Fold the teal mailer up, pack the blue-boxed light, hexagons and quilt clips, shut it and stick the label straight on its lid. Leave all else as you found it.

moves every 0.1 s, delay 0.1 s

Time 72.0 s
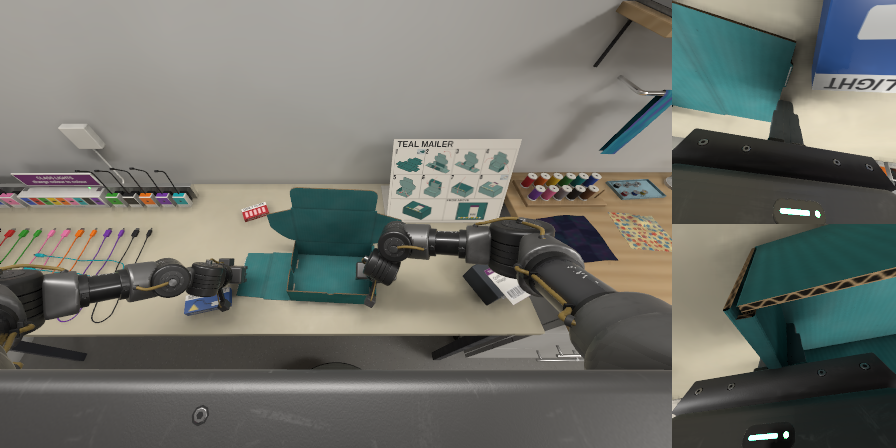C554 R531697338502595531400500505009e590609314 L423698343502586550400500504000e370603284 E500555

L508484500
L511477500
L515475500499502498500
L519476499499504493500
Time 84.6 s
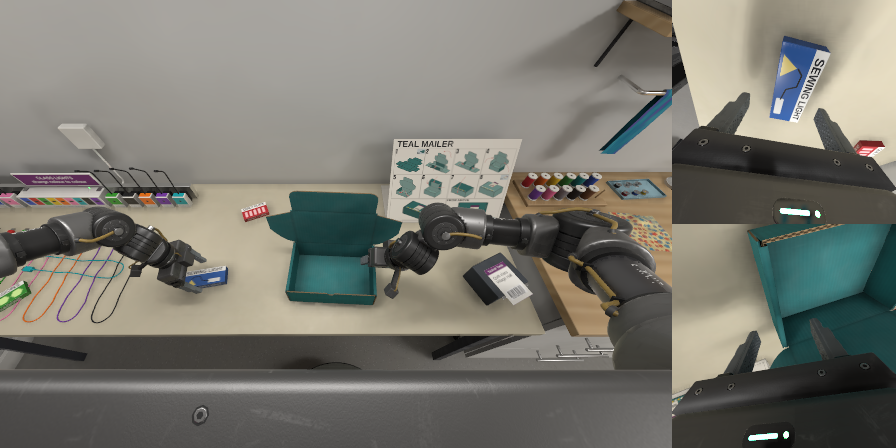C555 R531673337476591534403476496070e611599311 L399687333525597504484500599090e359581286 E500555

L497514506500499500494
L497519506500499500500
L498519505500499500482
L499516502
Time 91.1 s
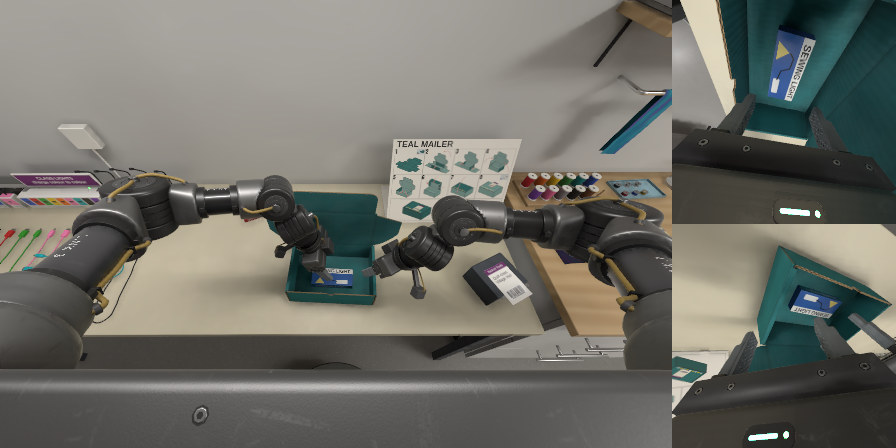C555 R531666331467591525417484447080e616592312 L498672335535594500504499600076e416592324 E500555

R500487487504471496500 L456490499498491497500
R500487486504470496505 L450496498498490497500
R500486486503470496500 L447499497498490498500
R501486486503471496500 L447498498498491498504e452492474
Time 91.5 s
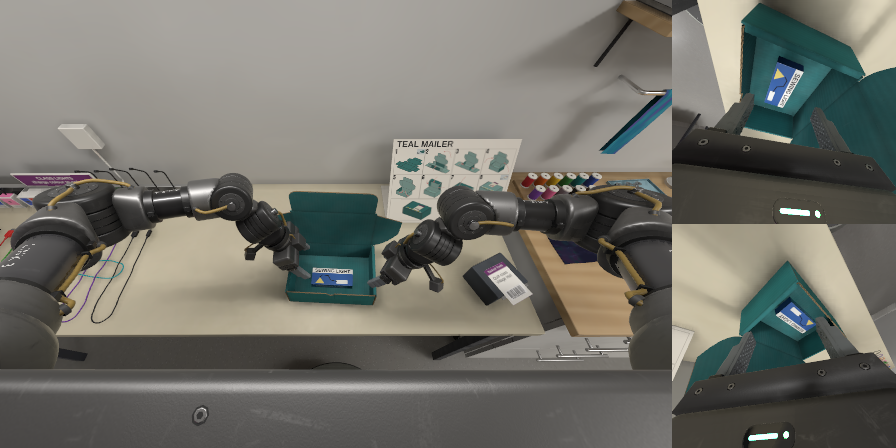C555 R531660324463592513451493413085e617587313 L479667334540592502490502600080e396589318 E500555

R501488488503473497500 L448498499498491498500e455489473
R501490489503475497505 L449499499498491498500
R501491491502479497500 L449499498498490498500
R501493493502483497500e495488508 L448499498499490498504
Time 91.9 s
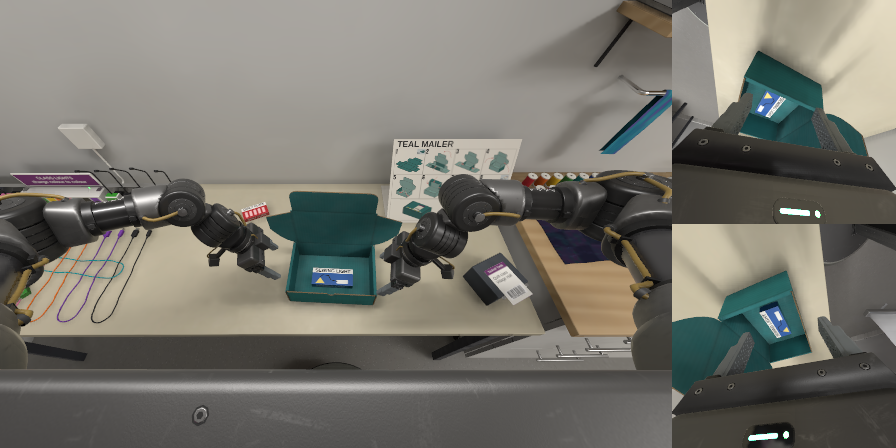C555 R532655319465593503486499401090e617582316 L457666334542591505477505597084e377586306 E500555

R500496496501491499500 L452498499499491498500
R500498498 L456498499499492499500
L465499499499494499500
L473499499499495499500
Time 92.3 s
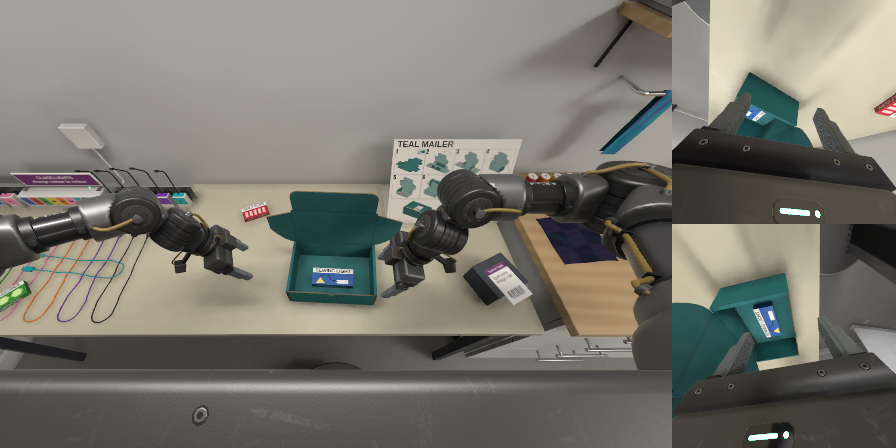C555 R532654318466594501498500400090e616579318 L438665333543590509465507594088e364582293 E500555

L485499500
L494500500500499500503
hold
hold
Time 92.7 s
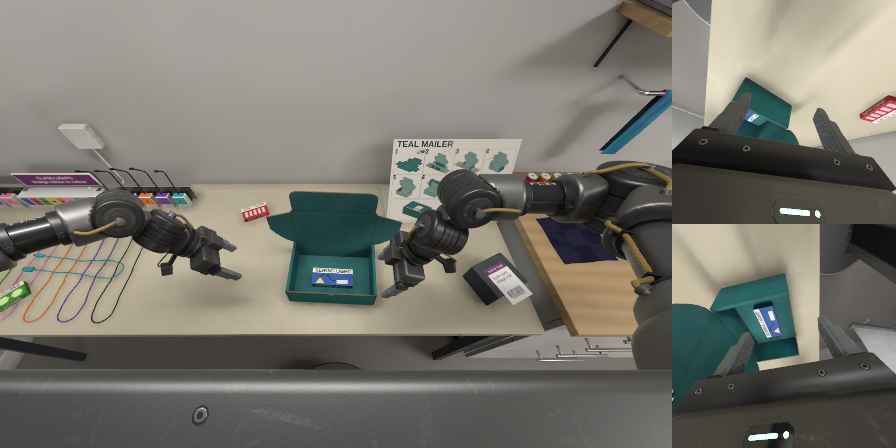C555 R532654318466594501498500400090e616579318 L432665333543590510462508592090e360580288 E500555

hold
hold
B500500502
B500500507
B501500514
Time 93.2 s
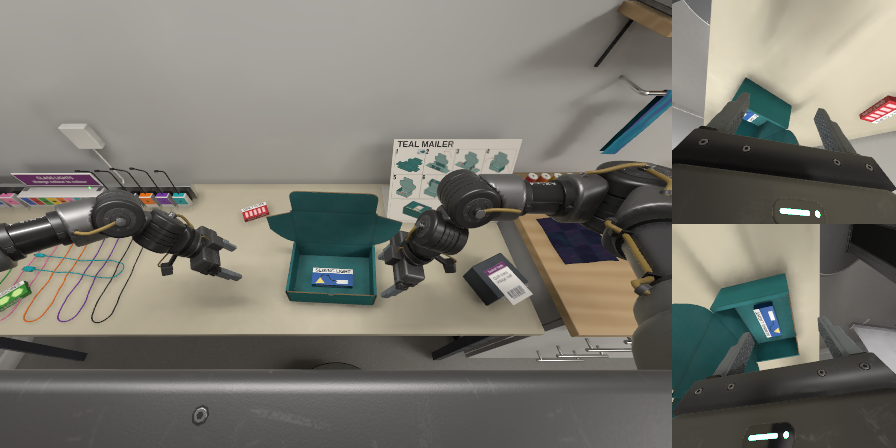C555 R532654318466594501497500400090e615579318 L432665333543590510462508592091e360580288 E500555

R500500500 B501500522
L499500500 B502500530
R499500500 B502500538
B502500545
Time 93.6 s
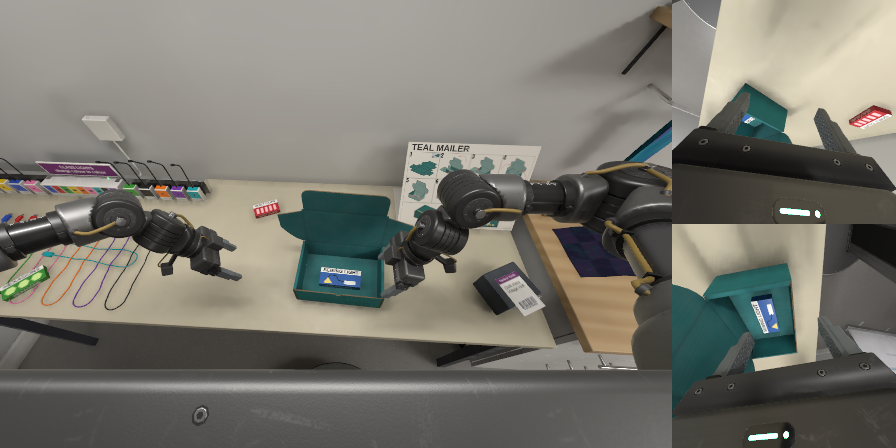C555 R532654318466594501497500400090e617579316 L432665333543590510462508592091e360580290 E500555

L499500499 B502500551
B503500557
R499499500500499500500 B503500562
B503500567
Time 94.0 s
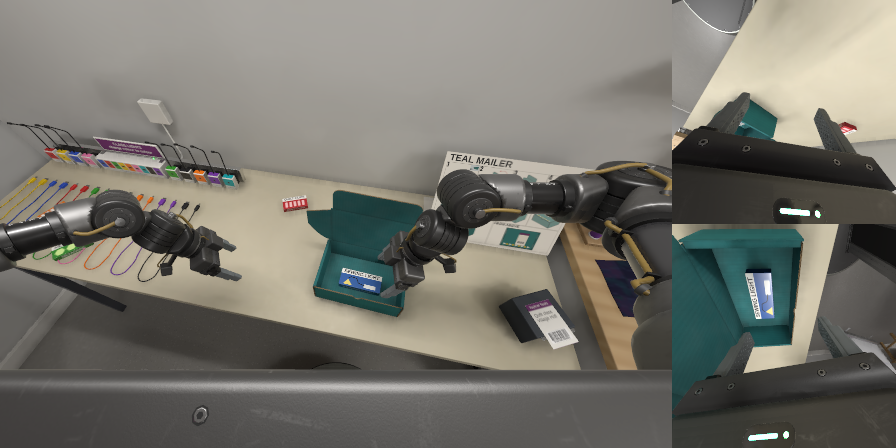C555 R532654318466594501498500400090e617579315 L432665333543590510462508592091e361580291 E500555

R499500500 L499500500 B504500572
B504500577
L499500500500499500500 B504500581
B504500584
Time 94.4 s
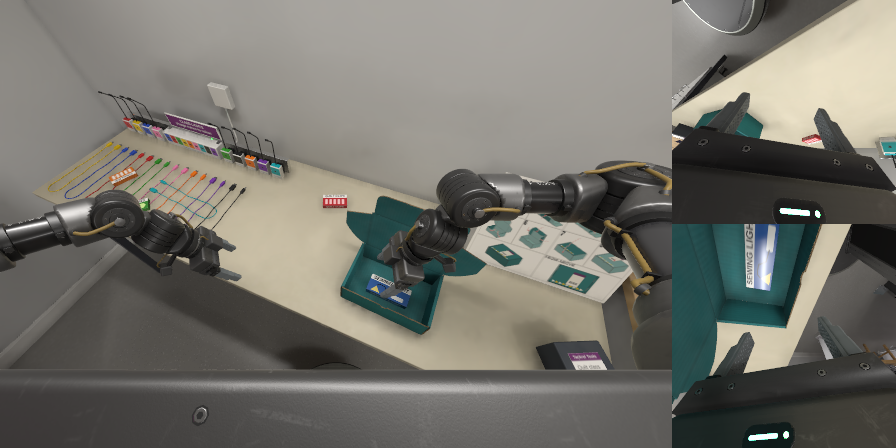C555 R531654318466594500498500400090e615579318 L432665333543590510462508592091e359580287 E500555

B504500587
B504500587
B505500589
B505500588
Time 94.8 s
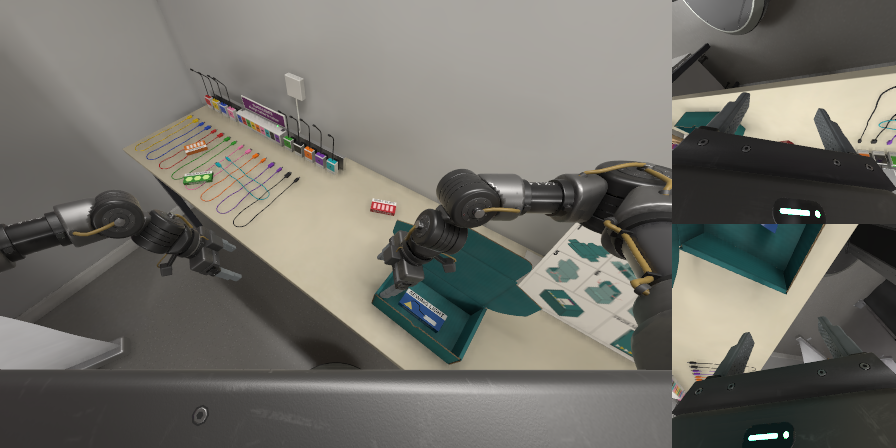C555 R531654318466594500498500400090e618579314 L432665333543590511461508592091e361580291 E500555

L500500499 B504500589
B504500587
B504500585
B504500583
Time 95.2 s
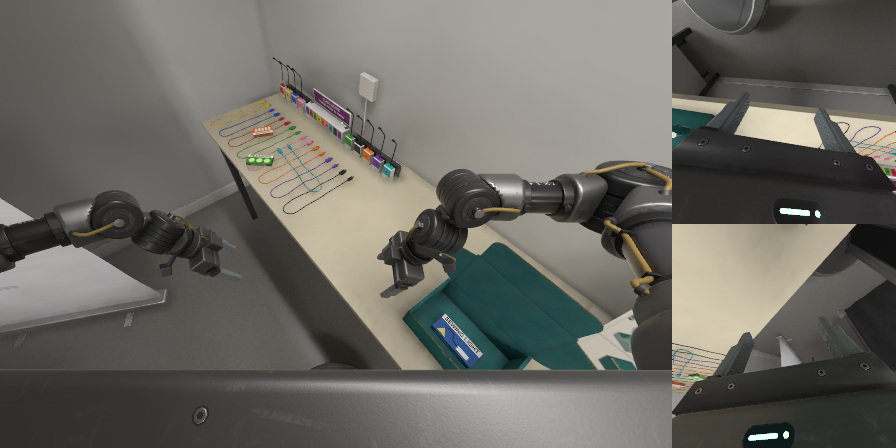C555 R531654318466594500498500400090e618579314 L432665333543590511461508592091e361580291 E500555

L501499500 B504500580
B504500577
B504500571
B504500566
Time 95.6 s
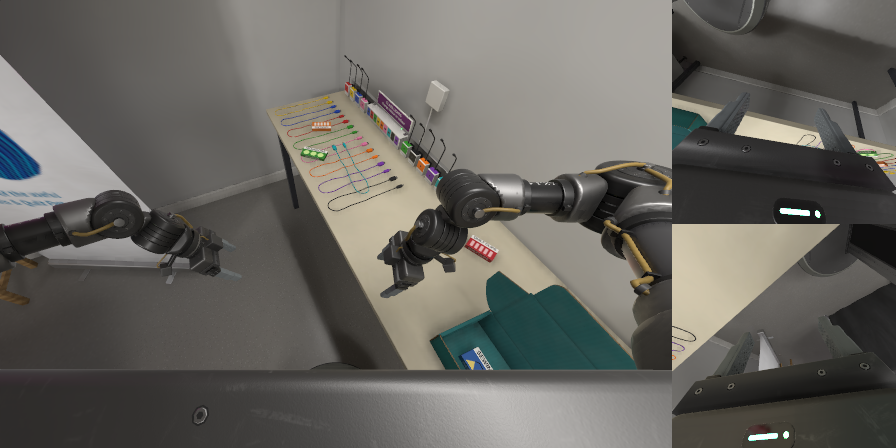C555 R531654318466594500498500400090e618579315 L432665333543590511461508592091e361580291 E500555

B503500560
L501500500 B503500554
B503500548
B502500542
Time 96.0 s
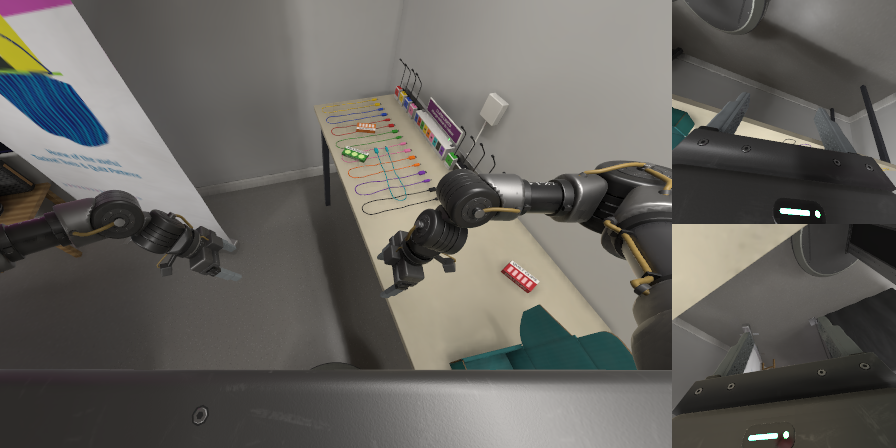C555 R532654318466594500498500400090e617579316 L432665333543590511461508592091e361580290 E500555

B502500535
R501500500 B501500526
B501500519
B501500511
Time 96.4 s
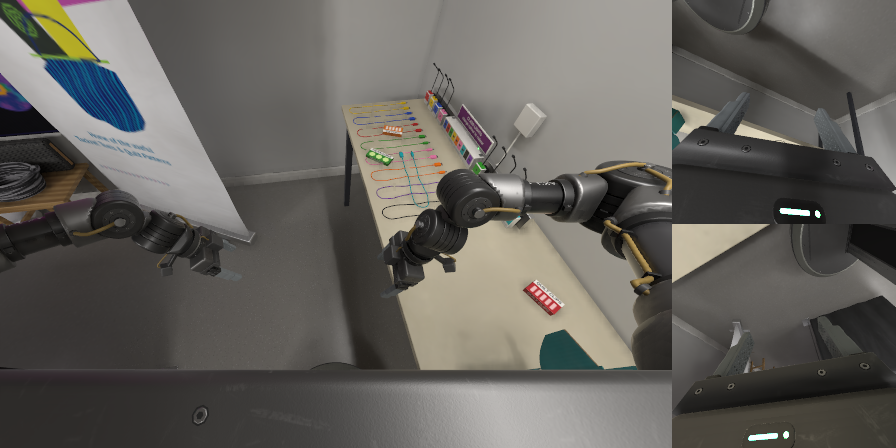C555 R532654318466594500498500400090e616579318 L432665333543590511461508592091e360580287 E500555

R502500499500501500500 L502499500500501500500 B501500503
L502500501 B504500493
R501500500 B509500483
B517499472
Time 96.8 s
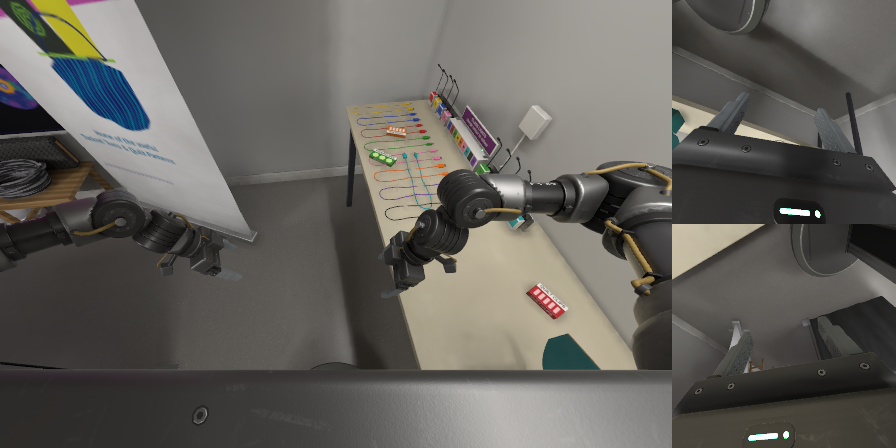C554 R532654318466594501497500400090e615579319 L433665333543589510462508592091e359580287 E500555

B522499463
R502501503 L502501503 B528499454
R502501502 B533498447
B538498438
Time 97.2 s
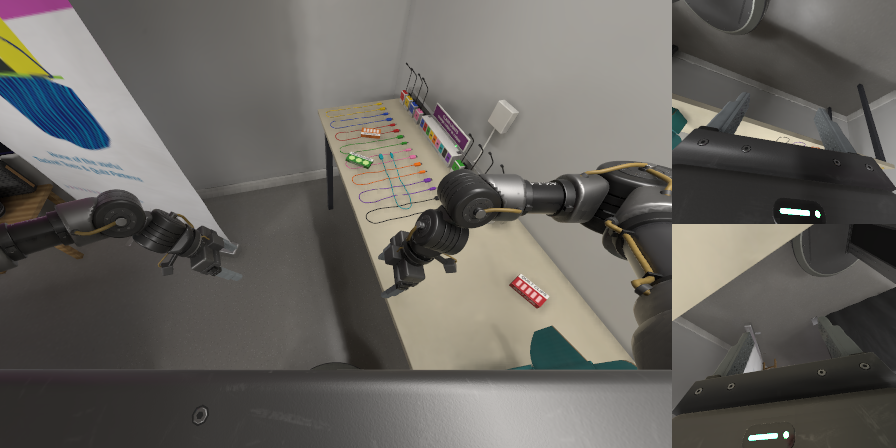C555 R532654318466594501497500400090e614579318 L433665333543589510462508592091e359580283 E500555

L501499501 B542497431
B545497426
L502500502 B547496420
B548496419
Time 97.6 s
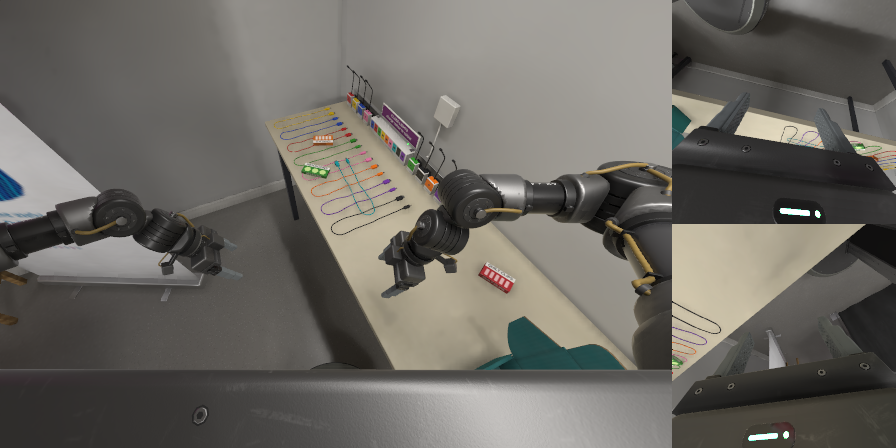C554 R532654318466594501497500400090e614579319 L433665333543589510462508592091e359580282 E500555

B550496417
R502500499 B549496419
B548496419
B546496422
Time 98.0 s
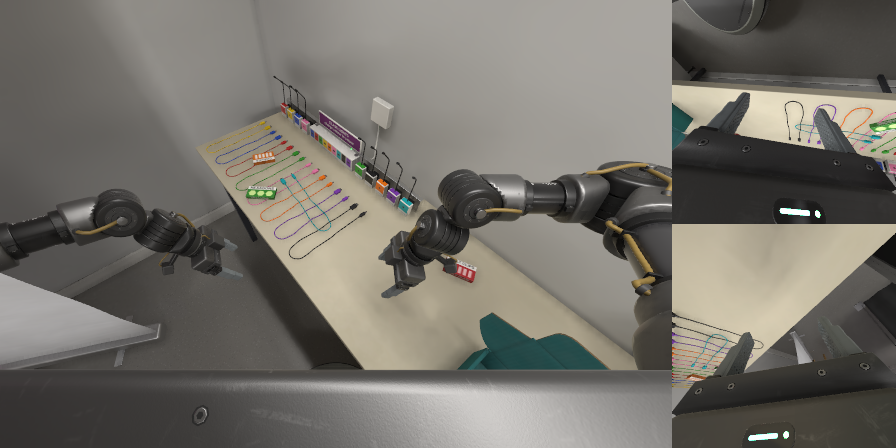C555 R532654318466594500497499400090e613579318 L433665333543590510462508592091e358580281 E500555

B545496426
B541497431
B537497438
L500499498 B532498446
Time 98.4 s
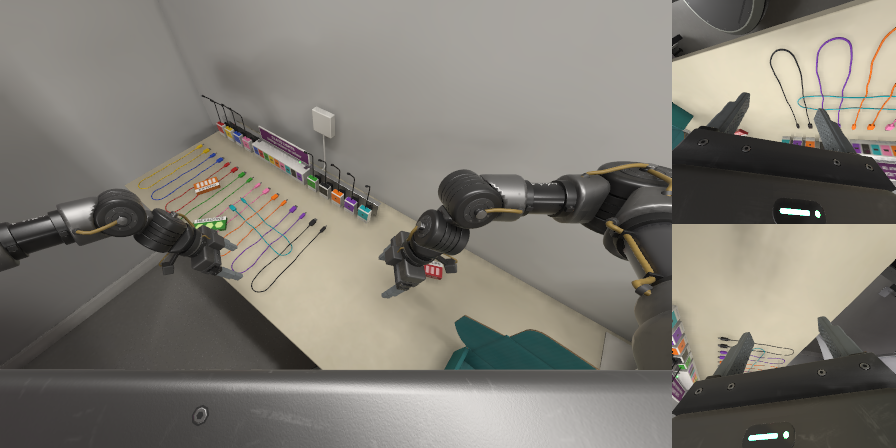C555 R532654318466594500497499400090e616579317 L433665333543590510462508592091e360580288 E500555

B527498455
R499499498 B521499466
L499499498500500500500 B516499475
L498499498 B509499485
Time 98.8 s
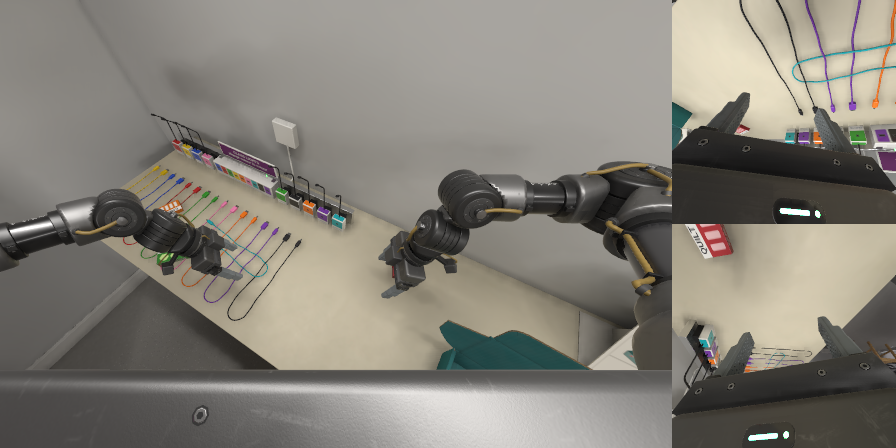C555 R532654318466594500497499400090e615579317 L433665333543590510462508592091e359580285 E500555

R498499499 L498500498
R499499499
hold
L500499499
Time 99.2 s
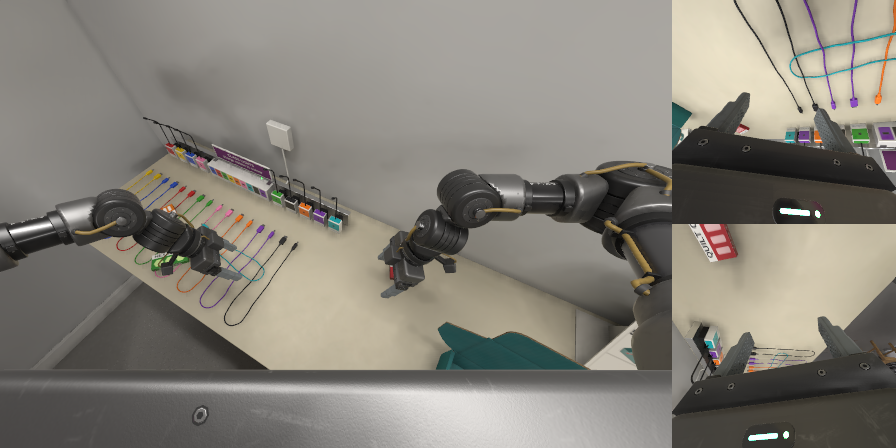C555 R532654318466594500497500400090e616579318 L433665333543590510462508592091e360580288 E500555

hold
hold
hold
hold
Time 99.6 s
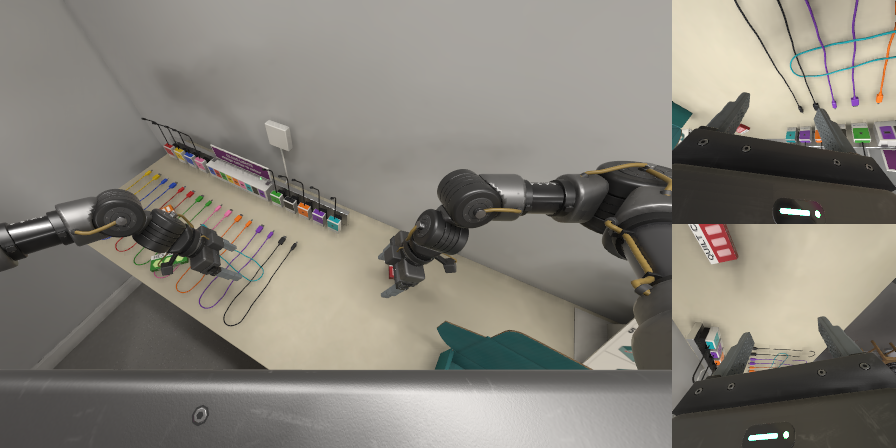C555 R532654318466594500497500400090e615579318 L432665333543590510462508592091e360580288 E500555

hold
hold
R508507507500501499500 L485502504500500501500 B500500500
R516514515 L469505509500501503500
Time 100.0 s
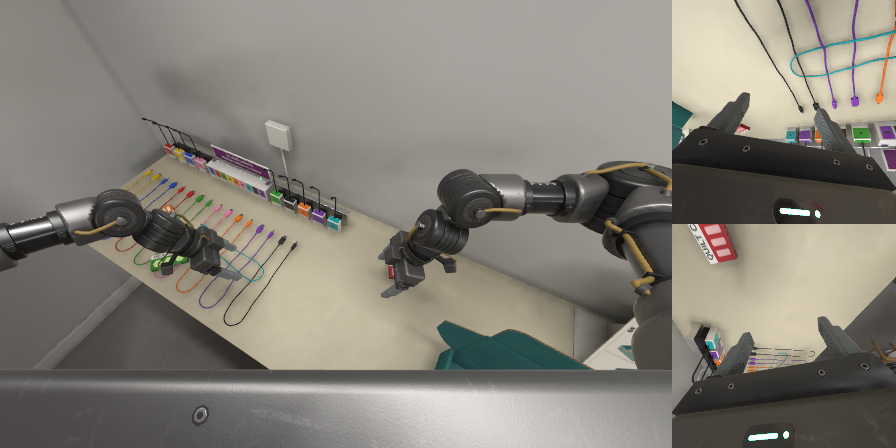C554 R532654318466594501497500400090e616579318 L432665333543590510462508592091e360580288 E500555

R523520521500501498500 L456507512500501504500
R527523524500502498500 L450508513500501504500
R529525525500502497500 L448508514500501504500
R529525526500502497500 L447508514500502505500
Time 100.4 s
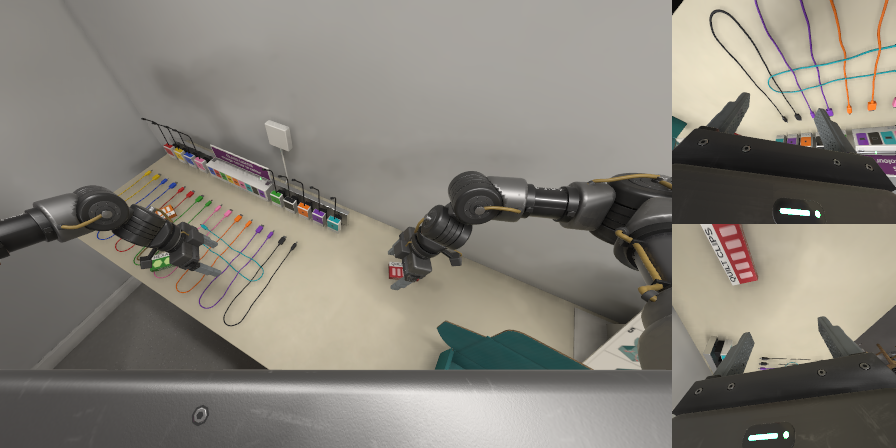C555 R542663327469595501495499400090e620581314 L414668338539592509463506593091e357578285 E500555

R528524526500502497500 L448508514500502505500
R528524526500502497500 L447509515500501505500
R524522521501502498500 L448509515501501505500e503497508
R518521516501502498500 L448508514501501505500e504496509
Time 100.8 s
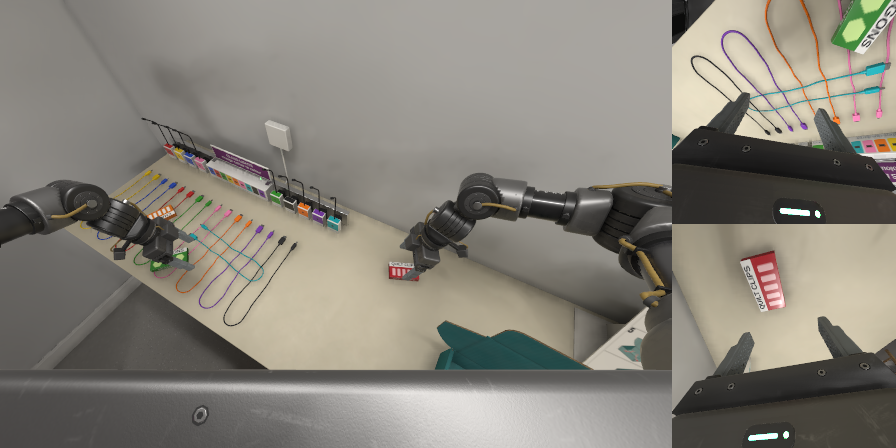C555 R553672338473596501493499400090e623583311 L392672344533594508465504594091e357576285 E500555

R512522510 L448508514501501505500
R507523507 L449508513500501505500
R504524503 L457510512500501504500
R501523501 L466511510500501504500
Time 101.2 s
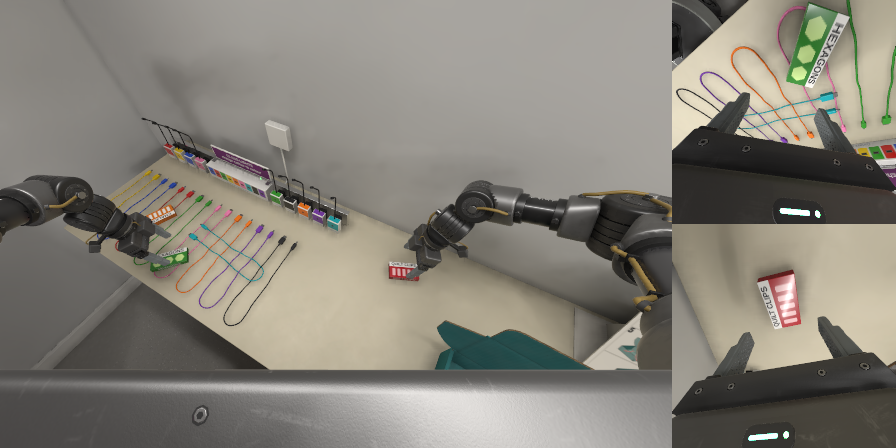C555 R558682342474597502491500400090e622587310 L371675350527596508467501594091e360576290 E500555

R500515500 L477515507
L486518504
L493523501500500501500
L498523500
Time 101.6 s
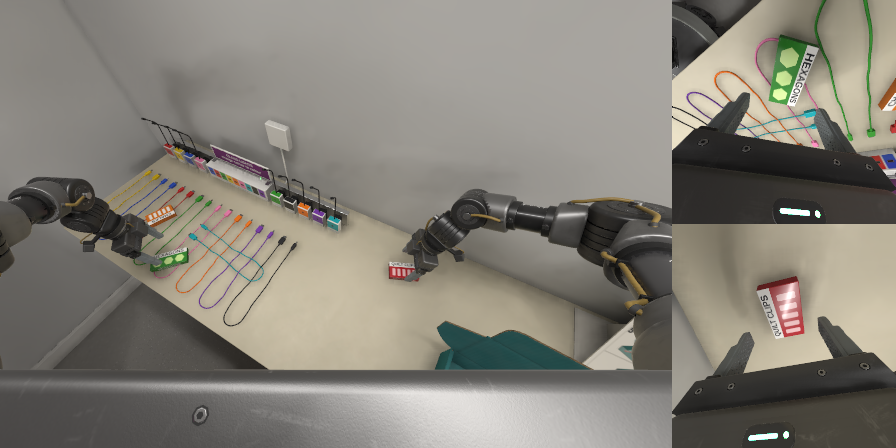C555 R558687342474597502491500400090e620591309 L362682352525596508468500595091e367580297 E500555

L500515499
L500505500
hold
hold
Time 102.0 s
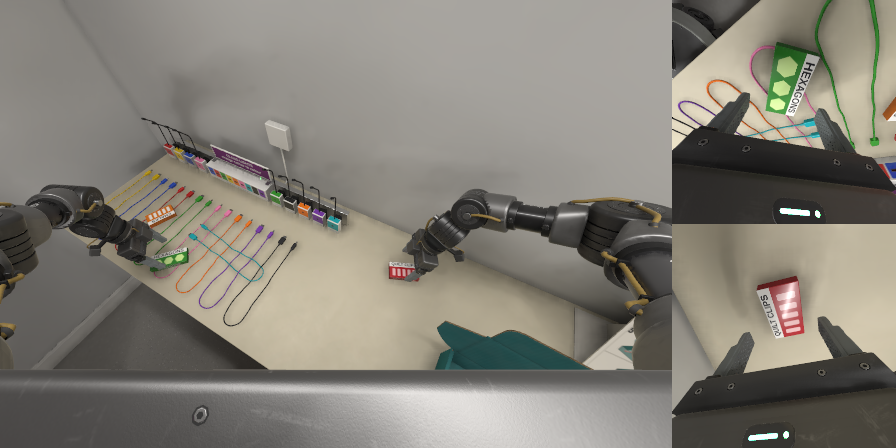C555 R558687342474597502491500400090e621591309 L362687352525597508468500595091e371585300 E500555

hold
hold
R499508498500501500500e497502501 L500508501
R499516497500501500493 L499517501500500500493
R499520497 L500521501
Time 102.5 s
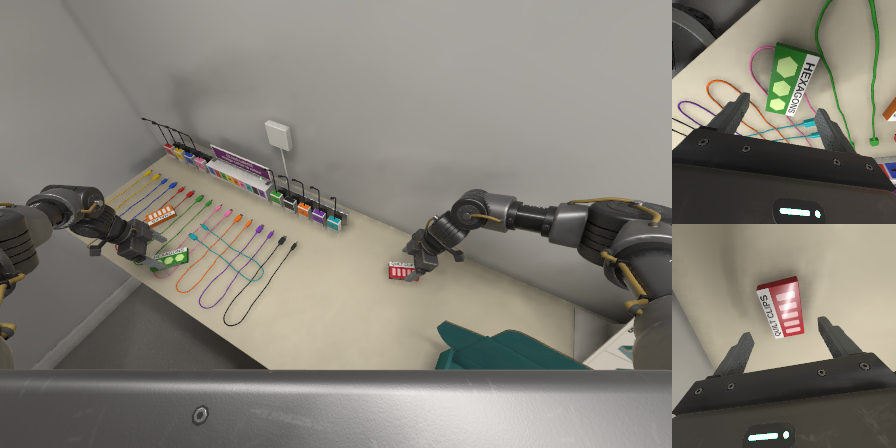C555 R558688342474597503491500400090e620591309 L361688352524597508468500595091e372586301 E500555

R500520498500501500485 L500520500500500500482
R500517499 L500517500
R500512499 L500513500
R500506500 L500507500
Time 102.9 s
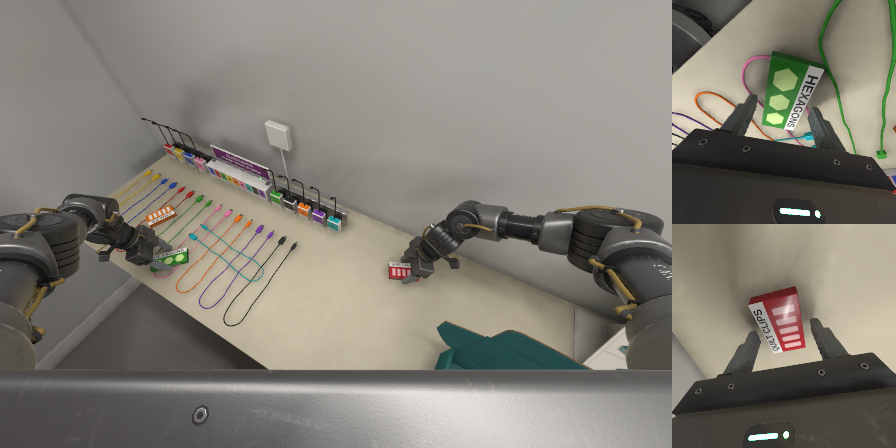C555 R558696340474597503489500401071e618595308 L361696352525597508468500595072e381594305 E500555

hold
hold
R500500500500500500481 L499500500500500500481
hold
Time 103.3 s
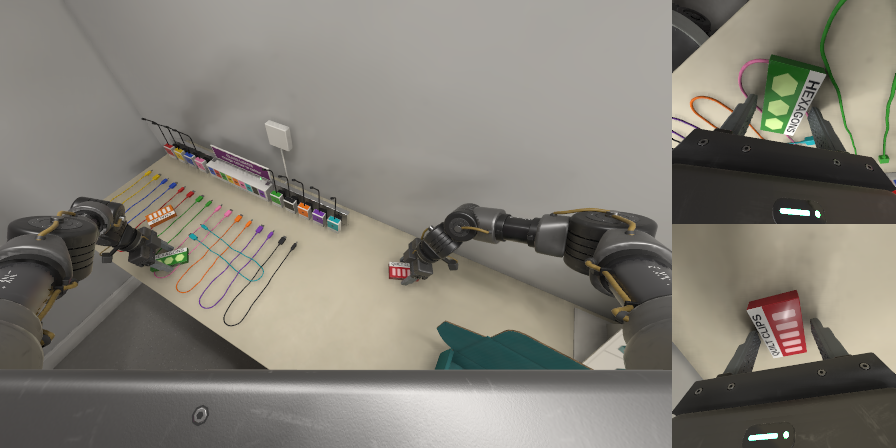C555 R558698341474597503489500401071e617596308 L362698352525597508468500595072e384597305 E500555

hold
hold
hold
R500500500500500500497
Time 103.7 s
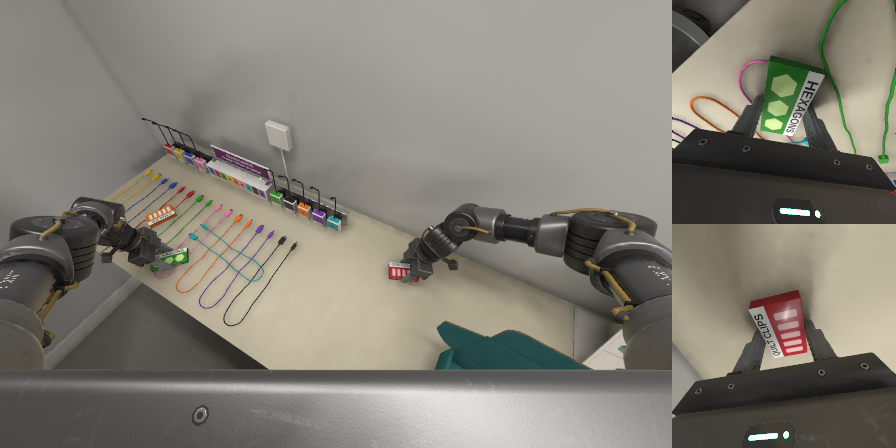C555 R558698341474597503489500401054e617596308 L361698352525597508468500595055e384597305 E500555

L500500499500500500497
hold
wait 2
R500492500 L500492500
R500483500 L500483500
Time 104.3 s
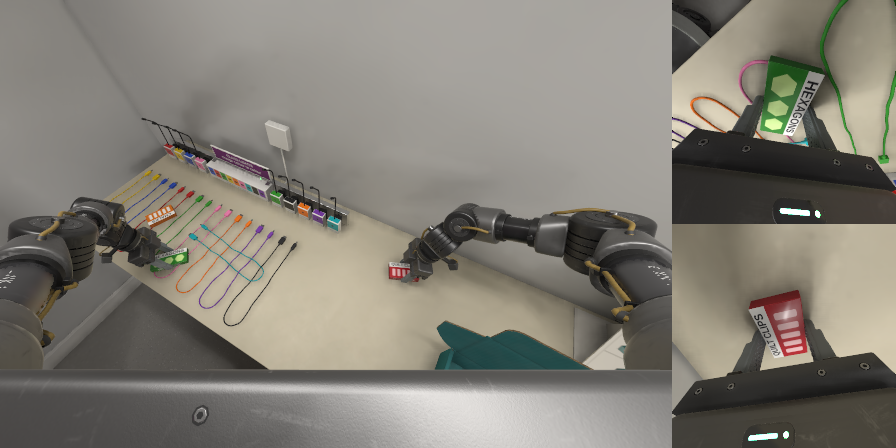C555 R558698341474597503489500401054e617596308 L361698352525597508468500595055e384597305 E500555

R500474500 L500474501
R500469498 L501469500
R497466496 L505467498
R494465494 L511468497
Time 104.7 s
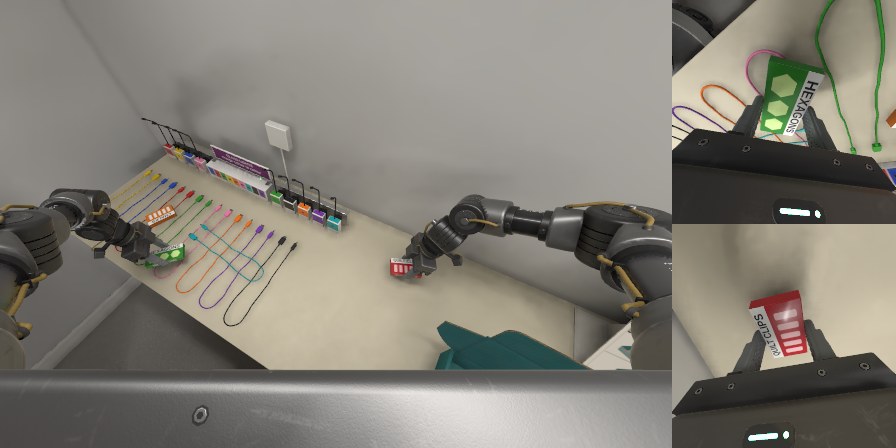C555 R558690341474597503489500401054e621592308 L361691352524597508468500595055e374588301 E500555

R487466489500499501500e505483505 L522474494500499498500
R481469484500498502500e503485505 L531480492500499497500e478485478
R476470479500497503500 L540486489500499496500
R473471477500497503500 L546489488500499495500
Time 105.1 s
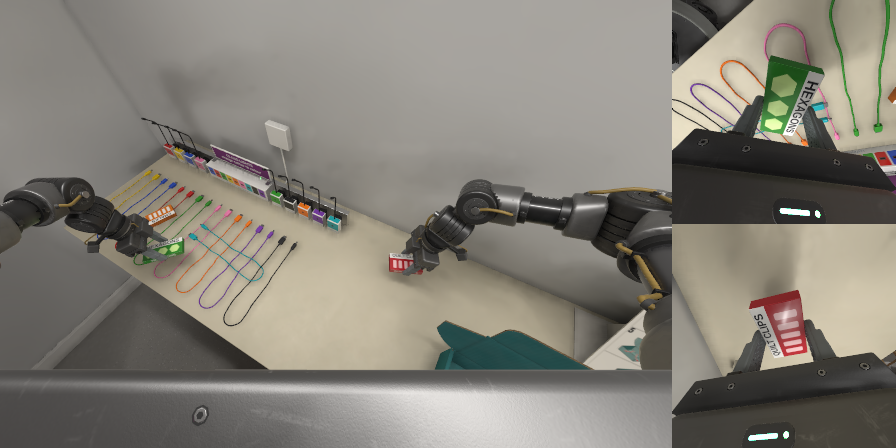C555 R553674336473596503491500400054e623585310 L369678350526596509467501594055e362580292 E500555

R471472475499497503500 L549490487500499495500
R471472475499497503500 L549490487500499495500
R474474478500497503500 L548491488499499495500
R477478480500498502500 L548491488499499495500
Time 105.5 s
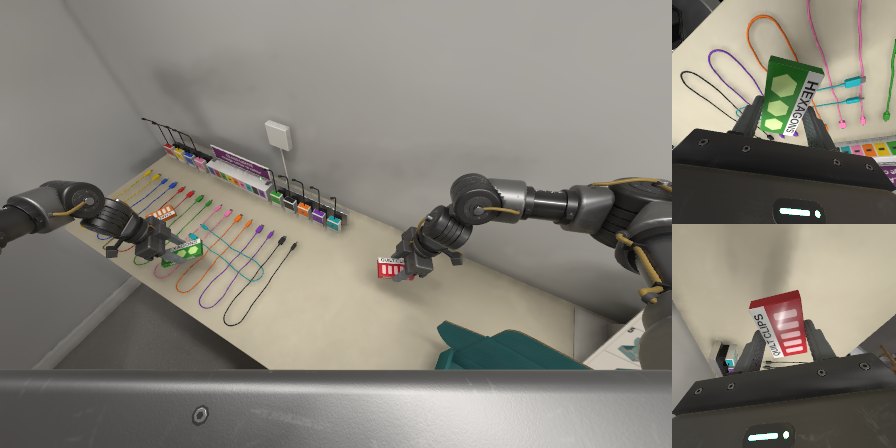C555 R541662327469595502495500400054e621582313 L388674346531595509465502594055e358578285 E500555

R481482484500499502500 L548491488500499496500
R485485487500499502500 L548491487500499496500
R492491492 L548490487500499495500e502502502
L548490488500499495500
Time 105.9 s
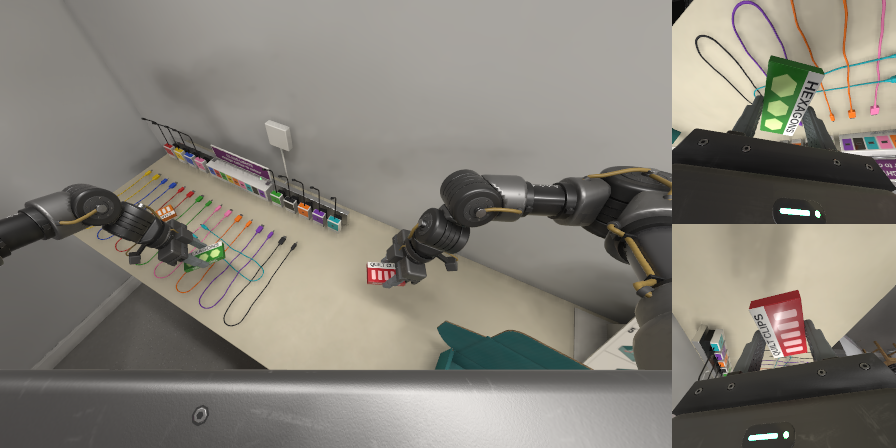C555 R533654319466594501497500400054e617580317 L408670340536593509464505593055e358580284 E500555

R500500500499499500500 L543491489500499496500
L539492490500499496500
L531494492
L525495493499500498500
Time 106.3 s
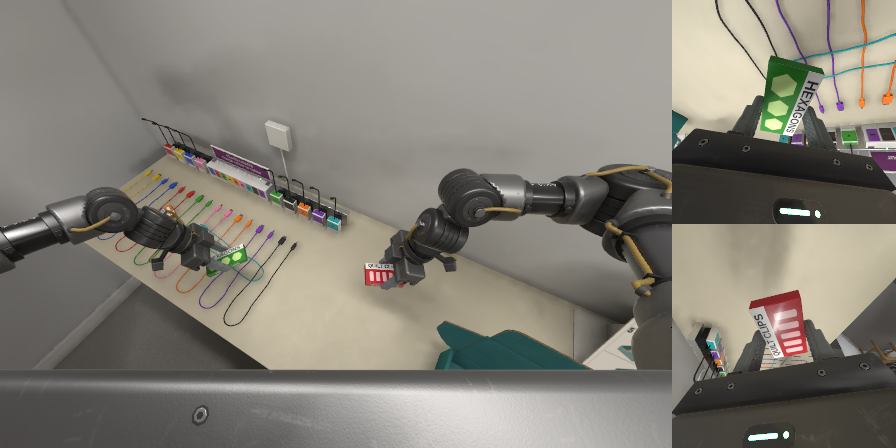C555 R532654319466594500498499400054e616580317 L426666336541590510462507592055e359582286 E500555

L515497496
L505498499500500499500
hold
L499500500
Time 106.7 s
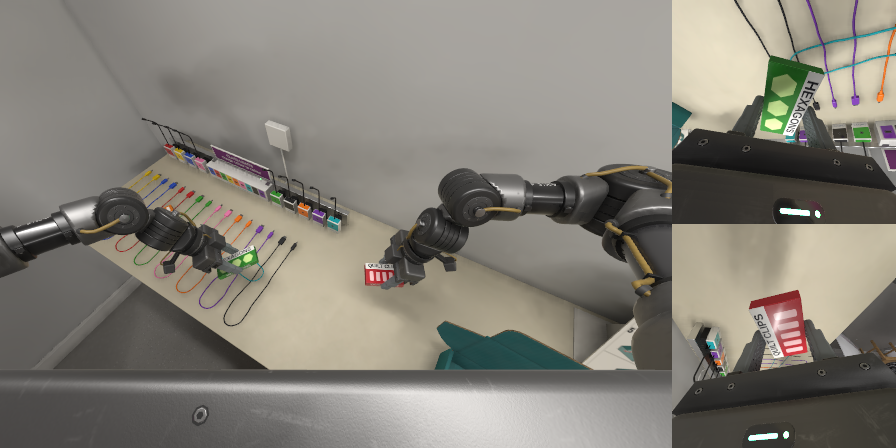C555 R532654319466594500498499400054e616580317 L433665334543590510462508592055e361583287 E500555

hold
hold
B498500503
B492500511
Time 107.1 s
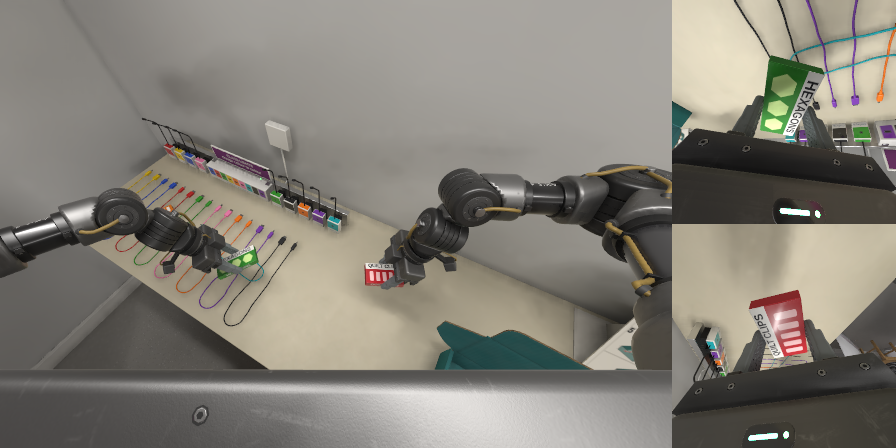C555 R532654319466594500498499400054e616580317 L433665334543590510462508592055e361583287 E500555

B483500522
B473499535
L498498495 B464499546
B457498555
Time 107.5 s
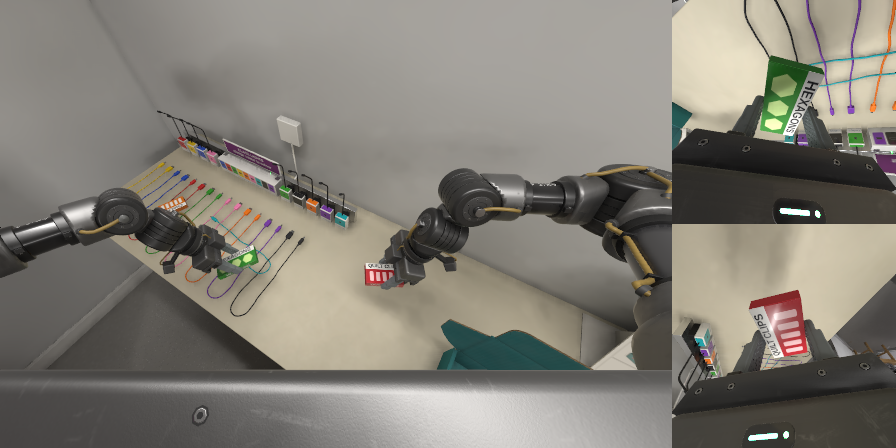C555 R532654318466594500498499400054e616580315 L433666333543590509462508592055e360583285 E500555

R499499497 B450497563
R500499499 L500499498 B445497572
B442496576
B439496580
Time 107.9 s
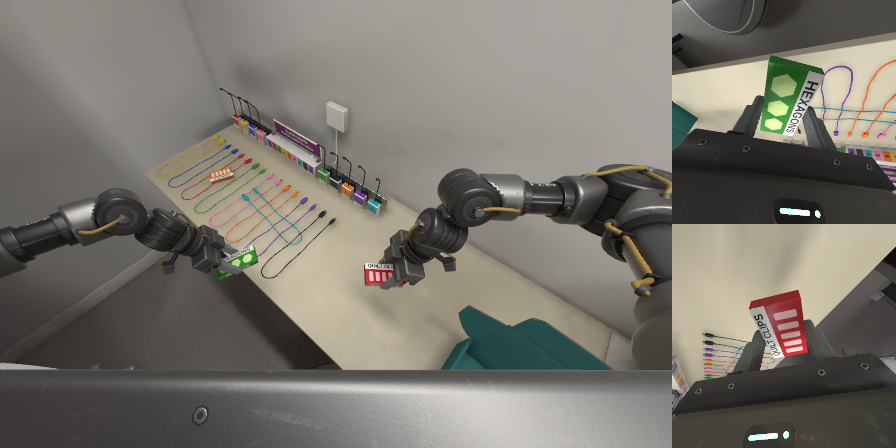C555 R532654319466594500498499400054e616580317 L433666334543590510462508592055e361583286 E500555

L500499499500499500500 B438495582
R500499498501500500500 B439495579
B441495578
B443496572
